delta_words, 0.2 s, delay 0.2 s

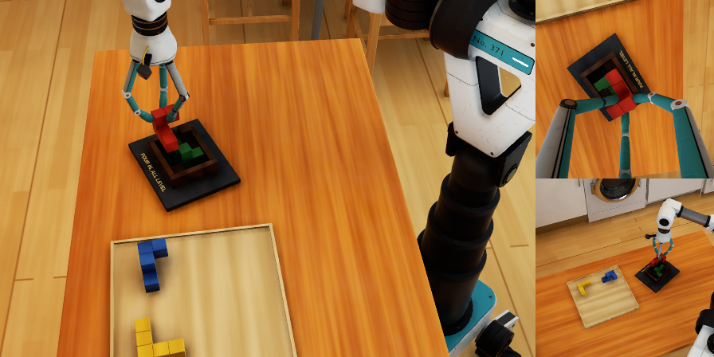R -200 925 990, -2 100 0, -83 -1 56, 27, tips 0 -19 199, 20 11 200, -15 9 200. Base. Camera 1050, 0 75 66, 100 0 0

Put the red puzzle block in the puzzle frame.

R left 1 down 9 away 2 tipaway 0 close 15t500510497i492496498m514487494 B500500500
